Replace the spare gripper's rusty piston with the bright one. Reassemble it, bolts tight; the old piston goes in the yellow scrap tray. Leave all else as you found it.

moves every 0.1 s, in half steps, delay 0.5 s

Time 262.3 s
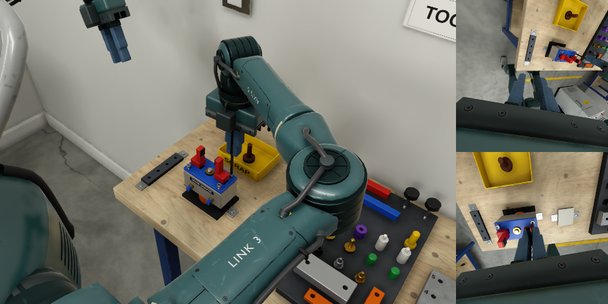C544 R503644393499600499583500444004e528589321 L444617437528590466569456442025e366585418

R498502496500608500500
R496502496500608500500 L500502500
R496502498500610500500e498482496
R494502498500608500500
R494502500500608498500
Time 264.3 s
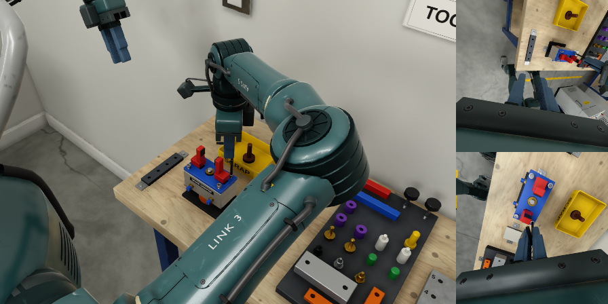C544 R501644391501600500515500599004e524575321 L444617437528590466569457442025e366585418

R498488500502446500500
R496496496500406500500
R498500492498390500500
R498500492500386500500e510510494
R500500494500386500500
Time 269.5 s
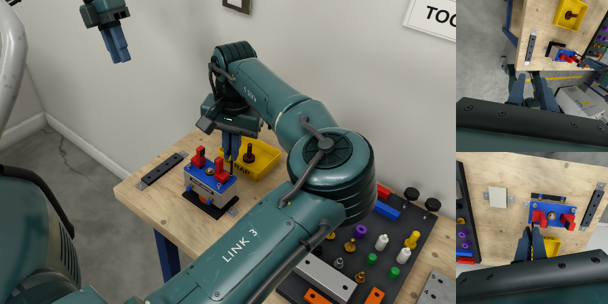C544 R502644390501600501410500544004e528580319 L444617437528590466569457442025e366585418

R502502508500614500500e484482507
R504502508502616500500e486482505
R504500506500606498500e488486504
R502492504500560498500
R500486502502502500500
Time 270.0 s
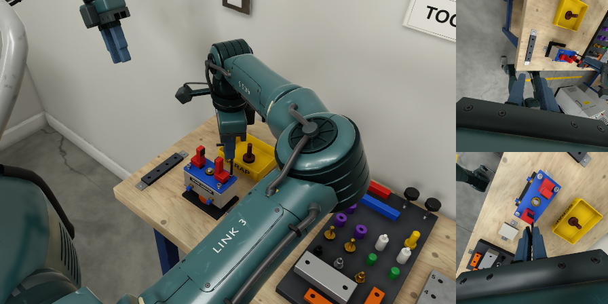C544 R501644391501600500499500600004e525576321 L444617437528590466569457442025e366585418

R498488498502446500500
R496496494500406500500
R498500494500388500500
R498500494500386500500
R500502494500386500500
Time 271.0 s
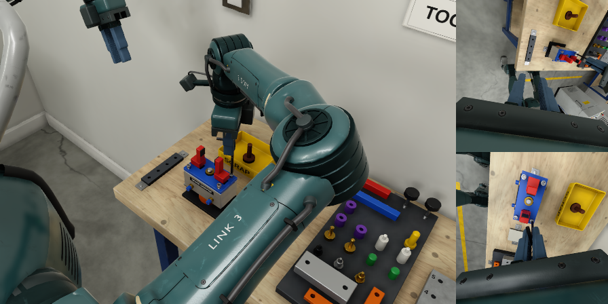C544 R501642392501600500519500598004e524575320 L444617437528590466569456442025e366585418

R506502498500386500500
R506500498500386502500
R506500500500386502500
R506500502500386500500
R504502504500386500500
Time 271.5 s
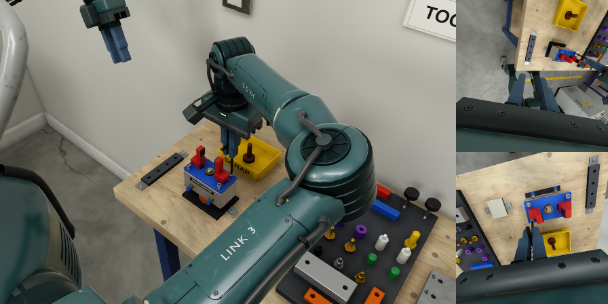C544 R502642390501600501415500553004e528579319 L444617437528590466569456442025e366585418

R504500504500386500500e498506504
R504500506500386500500
R502500506500386500500
R500502506500386502500
R500500506500386502500
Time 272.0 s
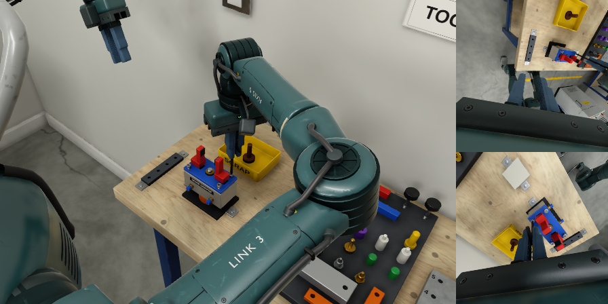C544 R503643390499600501413500450004e530584318 L444617437528590466569457442025e366585418

R498500506500386500500
R496500504502386500500
R496500504500384500500e496500504
R496502504500392500500
R496506502500434500500
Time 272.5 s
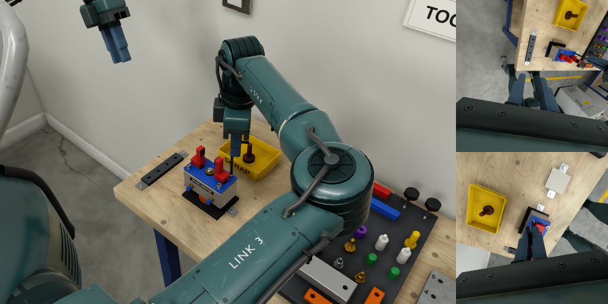C544 R504643391499600500493500400004e529587320 L444617437528590466569456442025e366586418

R500512500
R502510500
hold
R500504500500500500500
hold
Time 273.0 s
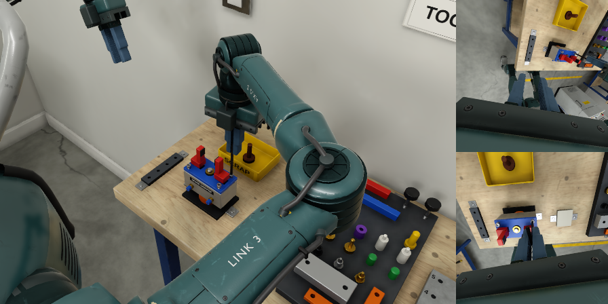C544 R503643393499600499590500456004e528589322 L444617437528590466569457442025e366585418

R500504500500508500500
R502504498500550500500
R504502498500594500500
R504502496500614500500
R504502496500616500500
R502502494500616500500
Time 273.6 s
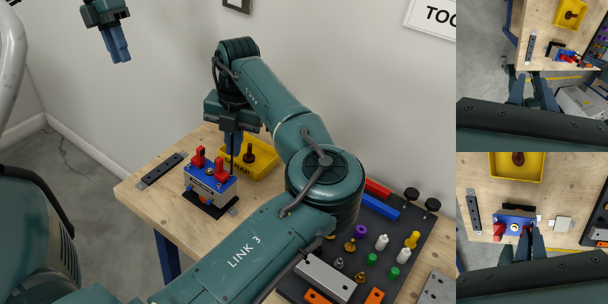C544 R503644393500600499594500465004e528590322 L444617437528590466569457442025e366585418

R500502494500616500500
R500502494500616500500e504488492
R498502496500616500500
R496502496500616500500
R496502496500614500500
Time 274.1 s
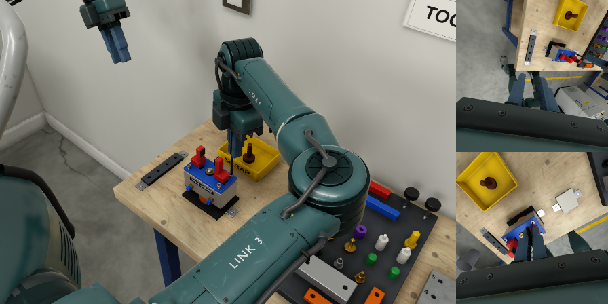C544 R504644392499600499549500413004e529589321 L444617437528590466569456442025e366585418

R494502498500614500500
R494502500500616498500e494480500
R494502502500616498500
R494502502500616500500
R494502504502616500500
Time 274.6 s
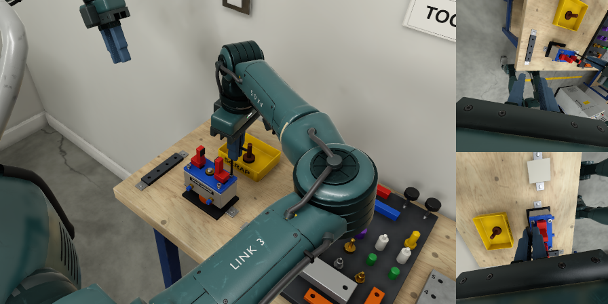C544 R504644391499600500444500417004e530586319 L444617437528590466569457442025e366585418

R494502506502616498500
R496502506500616498500
R498502508500616500500
R500502508502616500500
R500502508502616498500e486480505
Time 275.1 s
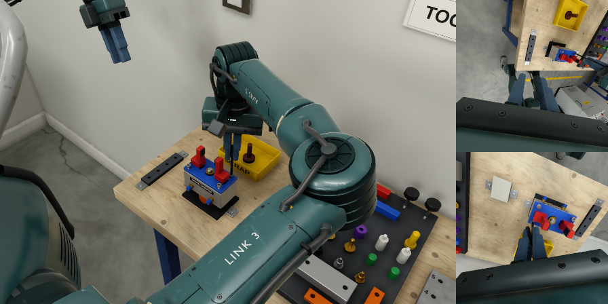C544 R502644390500600501401500512004e529582319 L444617437528590466569456442025e366585418

R502502508500614498500
R502502508500614500500
R504500508502616500500
R504500506502606498500
R502492504500560498500
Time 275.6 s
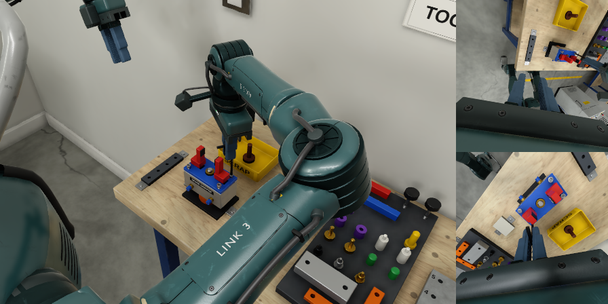C544 R501644391501600500477500597004e526579320 L444617437528590466569457442025e366585418

R500486502500502500500
R498488500502446500500
R498496494500406500500
R498500494500388500500
R498502494500386500500
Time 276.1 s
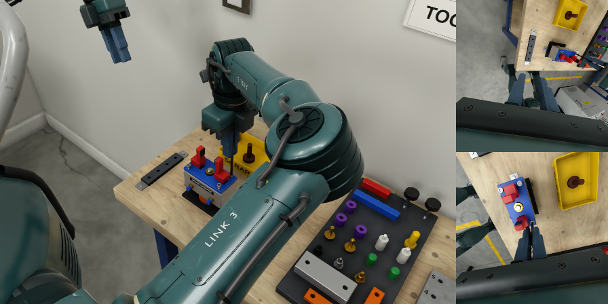C544 R501645392501600499568500573004e523574322 L444617437528590466569457442025e366586418

R500500494500386500500
R500500494500386500500e512512492
R502500494500386500500
R504502494500386500500
R504502496500386500500
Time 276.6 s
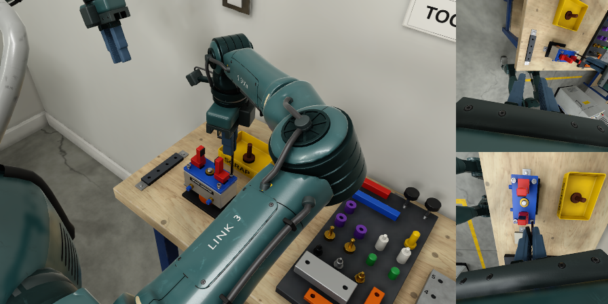C544 R501643392502600500530500595004e524576321 L444617437528590466569456442025e366586418

R504500496500386500500
R506500498500386500500e506508496
R506500500500386500500
R506500500500386500500
R506502502500386500500
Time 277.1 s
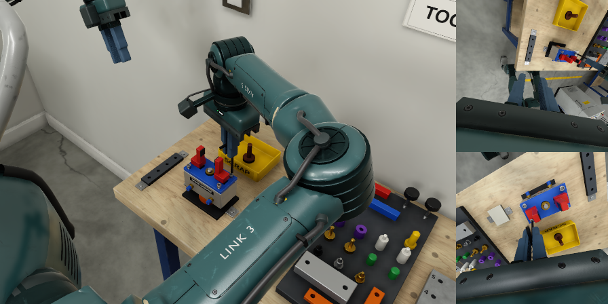C544 R502643390501600501429500571004e528580319 L444617437528590466569456442025e366585418

R506502504500386502500
R504500504500386500500
R502500504500386500500
R502500506500386500500
R500500506500386500500e494504510
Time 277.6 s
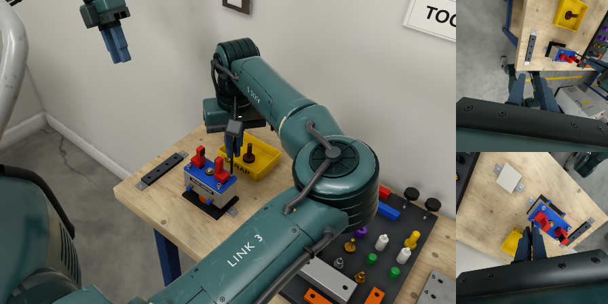C544 R503643390500600502405500470004e530583318 L444617437528590466569456442025e366585418

R500500506500386500500
R500500506500386500500
R498502504500386500500
R494500504500386500500
R494502504500394500500
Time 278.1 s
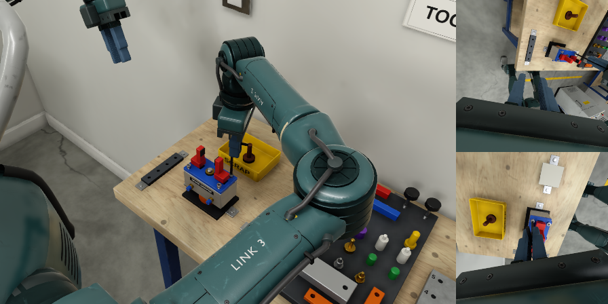C544 R504643391498600500483500402004e530588319 L444617437528590466569456442025e366585418

R498506502500434500500
R500512500500476500500
hold
hold
hold
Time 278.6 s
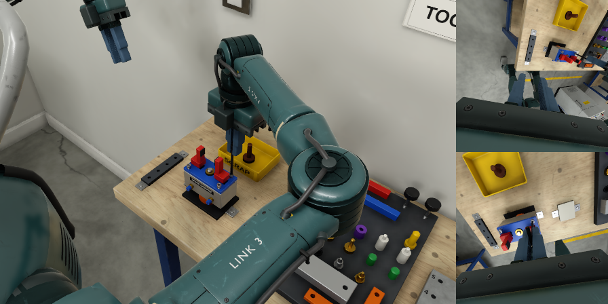C544 R503643393499600499579500439004e528590321 L444617437528590466569457442025e366585418

R502502500500550500500
R504502498500600500500e502490496
R504502496500614500500
R504502494500616500500
R502502494500616500500
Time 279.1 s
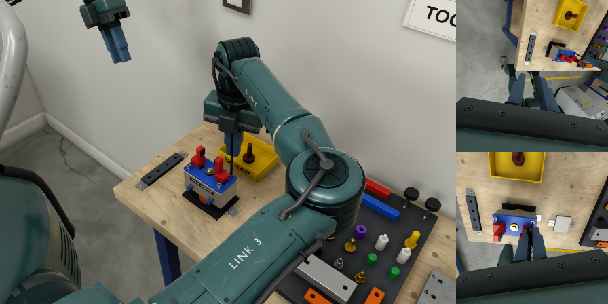C544 R503644393500600499594500465004e528591322 L444617437528590466569457442025e366585418

R500502494500616500500
R500502494500616500500
R498502496500614500500
R496502496500614500500
R496502498500616500500e500484494
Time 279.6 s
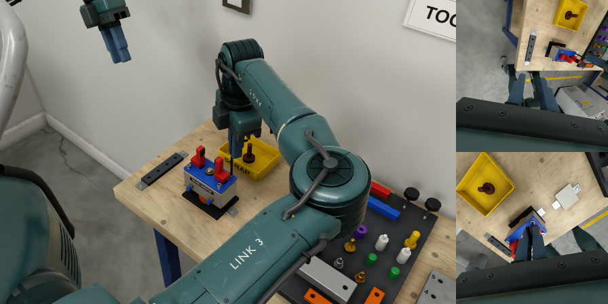C544 R504644392499600500529500404004e529589320 L444617437528590466569456442025e366585418

R494502498500616500500
R494502500500616500500
R494502502500616500500
R494502502500616498500
R494502504500616498500
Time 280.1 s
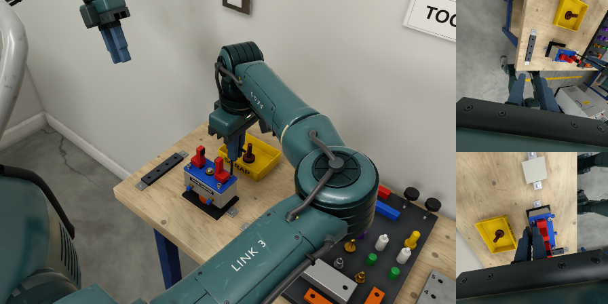C544 R504644390499600501436500423004e530587319 L444617437528590466569457442025e366585418

R494502506502616500500
R496502506502616500500e490482506
R498502508500616500500
R498502508500616500500
R500502508500616498500
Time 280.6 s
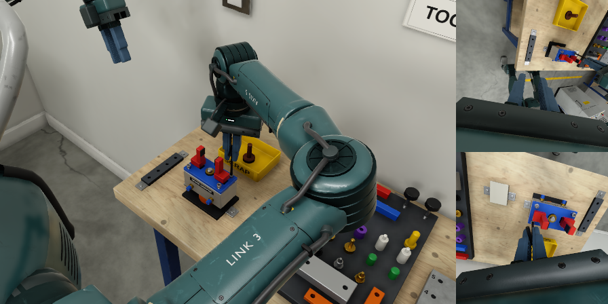C544 R502645390500600501403500523004e529583319 L444617437528590466569457442025e366585418

R502502508500614498500
R502502508502614498500
R504502506502616500500
R504500506500606500500
R502492504500560500500
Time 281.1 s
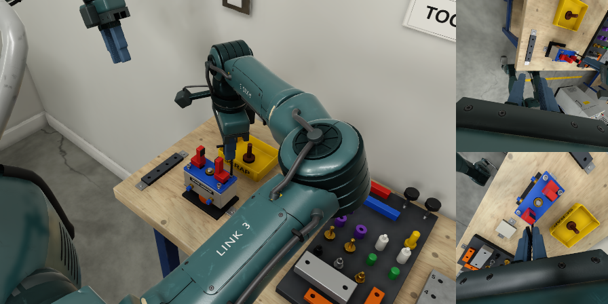C544 R501645391501600500488500599004e526579320 L444617437528590466569457442025e366585418

R500486502502502500500
R498488498502446500500
R498496496500406500500
R498500496500388500500
R498500494500386500500
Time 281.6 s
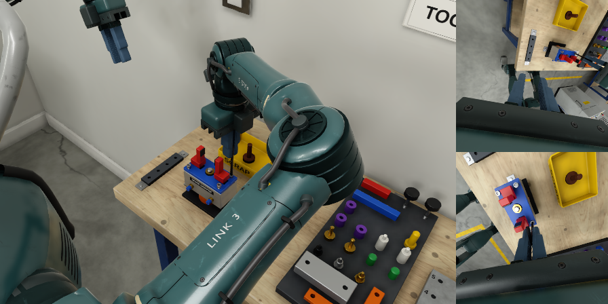C544 R502645393501600498578501563004e523576322 L444617437528590466569457442025e366585418

R500500492500386500500e510508492
R500500494500386500500e510508490
R502502494500386500500
R504502494500386500500
R504500496500386500500
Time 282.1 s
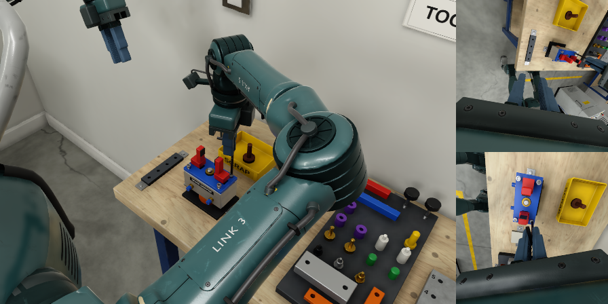C544 R501643392501600500530500596004e525577321 L444617437528590466569456442025e366585418

R504500498500386500500
R506500498500386500500
R506500498500386502500e506508496
R506502500500386502500
R506500502500386500500
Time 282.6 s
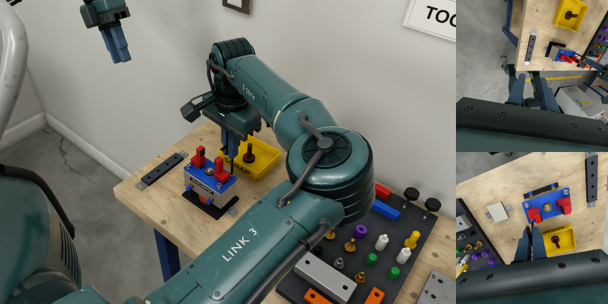C544 R502643390501600501422500562004e528581319 L444617437528590466569456442025e366585418

R506500504500386500500
R504500504500386500500
R502502504500386500500
R502502506500386502500
R502500506500386502500
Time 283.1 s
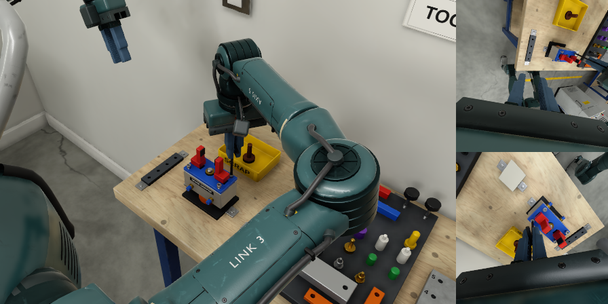C544 R503643390499600501409500459004e530584318 L444617437528590466569457442025e366585418

R500500506500386500500
R498500506502386500500e494500508
R496500506500386500500
R496500504500386500500
R496502504500394500500
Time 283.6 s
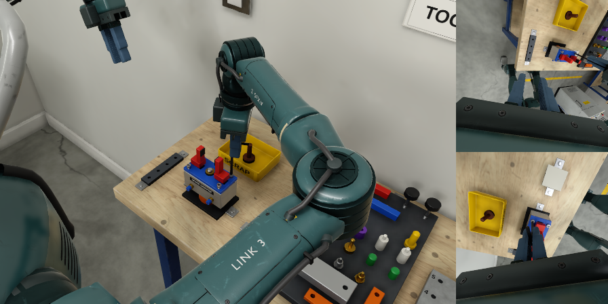C544 R504643391498600500493500400004e530588320 L444617437528590466569457442025e366585418

R498506502500434500500
R498512500500476500500
hold
hold
R504502498500550500500
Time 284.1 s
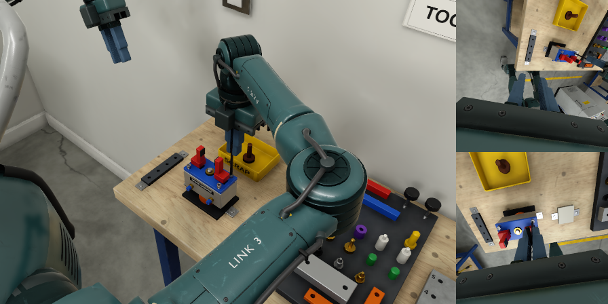C544 R503643393500600499585500447004e528590322 L444617437528590466569456442025e366585418

R506502498500598500500
R504502496500612500500
R504502496500612500500
R502502494500612500500
R500502494500612500500e504486492
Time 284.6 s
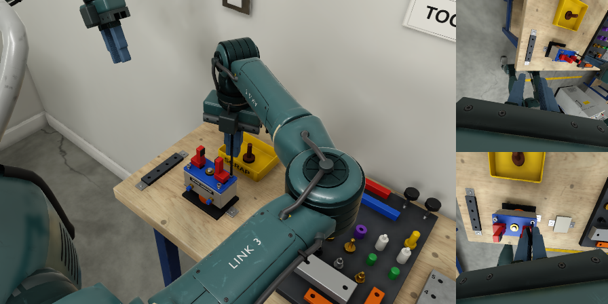C544 R503645393500600499594500465004e528591322 L444617437528590466569457442025e366585418

R500502494500612500500
R498502496500614500500
R496502496500614500500
R496502498500612500500
R494502498500612500500
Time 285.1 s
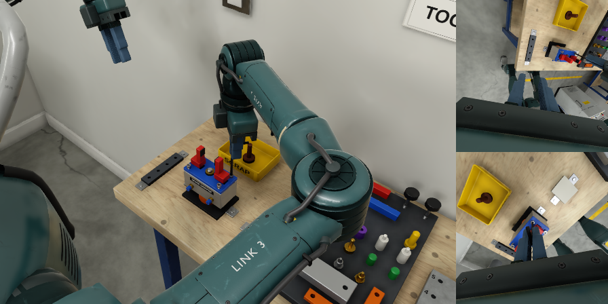C544 R504645392498600500510500401004e530590320 L444617437528590466569457442025e366585418

R494502500500614500500
R494502500500614500500
R494502502500612500500
R494502504500612498500
R494502504500612498500e490480506
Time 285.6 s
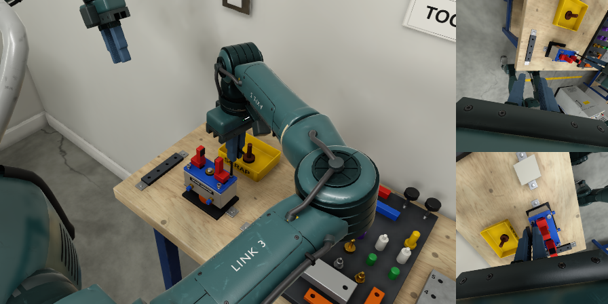C544 R504645390499600501417500444004e530587318 L444617437528590466569457442025e366586418

R496502506502612500500
R498502506502614500500
R498502508500614500500
R500502508500614498500
R500502508500614498500
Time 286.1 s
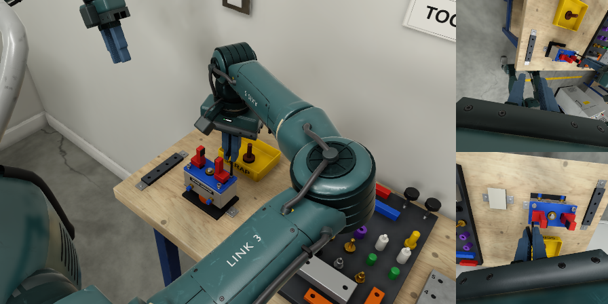C544 R502645390501600501411500546004e529584319 L444617437528590466569457442025e366586418

R502502508500606500500
R502502504500568500500
hold
R500502502500508500500
hold
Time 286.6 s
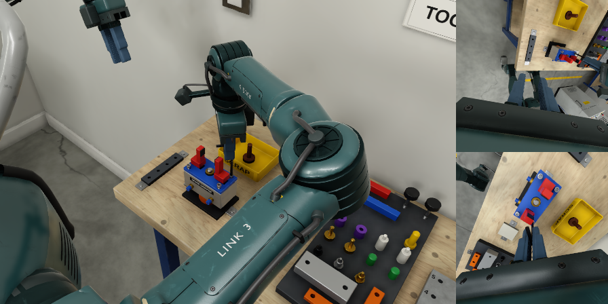C544 R501645391501600500498500600004e527580320 L444617437528590466569457442025e366585418

R500502502500502500500
R500502500500482500500
R500500498500466500500
R500492500500472500500
R500484500500482500500
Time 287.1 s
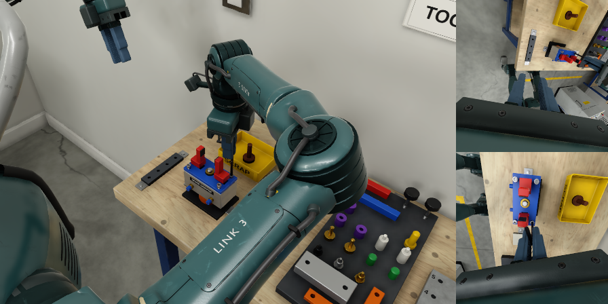C544 R501645392501600500536500593004e525578321 L444617437528590466569457442025e366585418

R500480498500452500500
R500482496500412500500
R502486498500396500500
R502486500500392500500
R500486506500392500500
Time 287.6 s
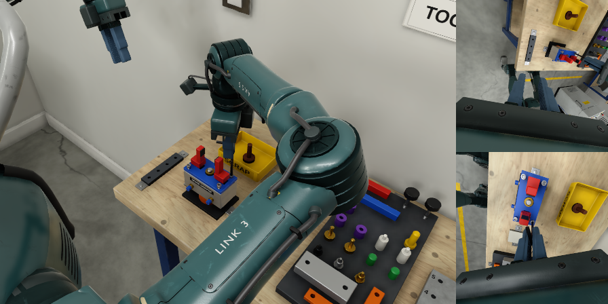C544 R501644392501600500519500598004e526579321 L444617437528590466569456442025e366585418

R498490512500392500500e494504510
R493496518500392500500
R491498522500390500500
R487500524500390502500
R485500523500392502500
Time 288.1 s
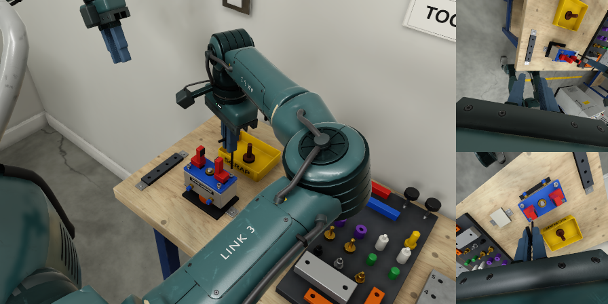C544 R501639392501600501438500578004e527580320 L444617437528590466569456442025e366585418

R483500525502392500500
R481500525502392500500
R479500523500392500500
R477500521500392500500
R475500519500390500500
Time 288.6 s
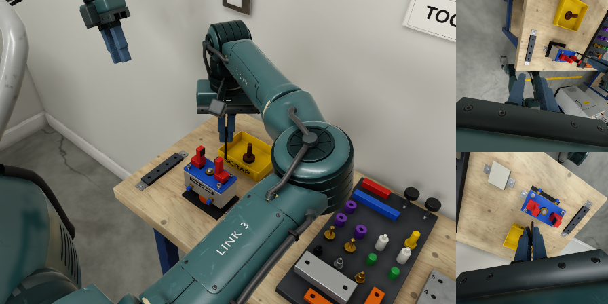C544 R499638396500600501400500497004e524583324 L444617437528590466569457442025e366585418

R475500517500390500500
R477502515502392500500
R482502511500392500500
R486502507500392500500
R488502506500392502500
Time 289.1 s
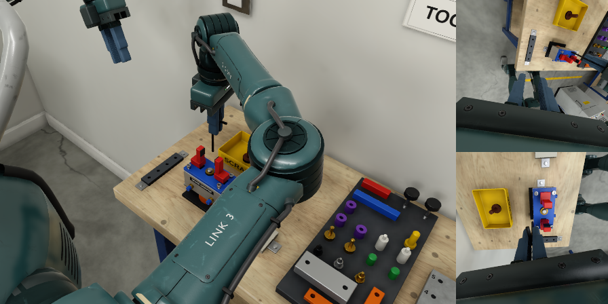C544 R493638403499600500461500408004e518587330 L444617437528590466569457442025e366585418

R490502504500392502500
R494502504500400500500
R498502502500438500500
R500500500500478500500
hold
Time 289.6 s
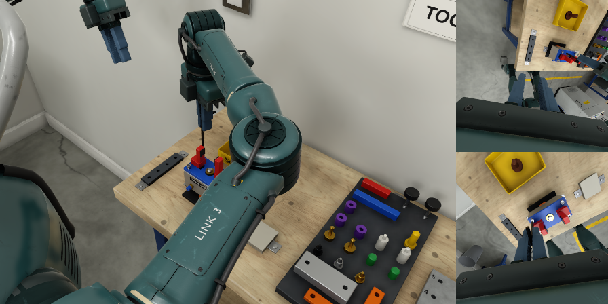C544 R488639406499600499551500414004e512589335 L444617437528590466569457442025e366585418

hold
R498512500500476500500
R496524500500456500500
R496526500500468500500
R498520500
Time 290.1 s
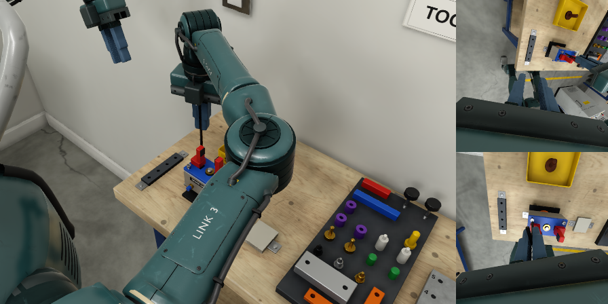C544 R486639407499600498594500466004e511590336 L444617437528590466569457442025e366585418

R500510500
hold
hold
R504502500500548500500
R506502498500594500500e504490498
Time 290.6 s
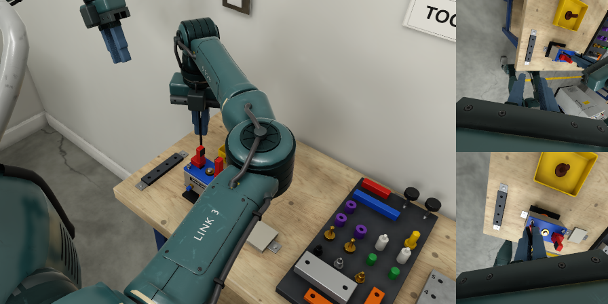C544 R486643407500600498599500487004e511592336 L444617437528590466569456442025e366585418

R506502496500610498500
R504502496500612498500
R504502496500612500500
R502502494500610500500
R500502494500610500500
R500502494500610500500
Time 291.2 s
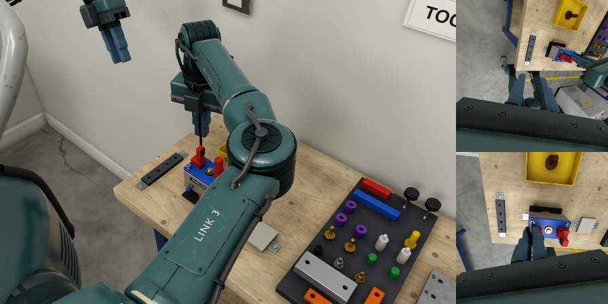C544 R486644407499600499589500454004e512592336 L444617437528590466569457442025e366585418

R498502496500612500500
R496502496500612500500
R496502496500610500500
R496502498500610500500
R494502500500612500500
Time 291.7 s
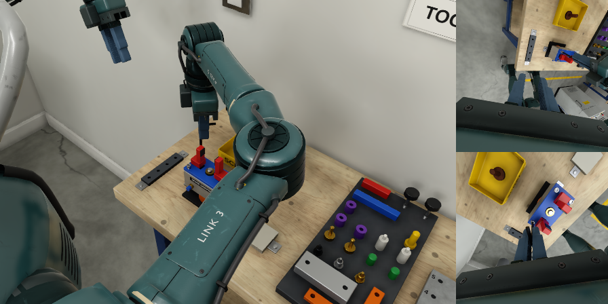C544 R487644405498600500503500400004e514590334 L444617437528590466569456442025e366585418

R494502500500612500500
R494502502500610498500
R494502504500610498500
R494502504502612498500
R496502506502612500500
